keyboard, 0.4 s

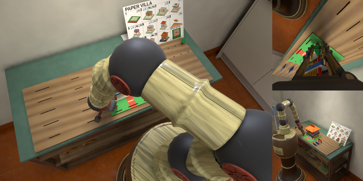R -80 919 395, 12 94 33, -94 -1 34, 27. Base. Camera 984, 5 88 47, 100 -6 0

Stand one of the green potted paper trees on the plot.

> w2 x2
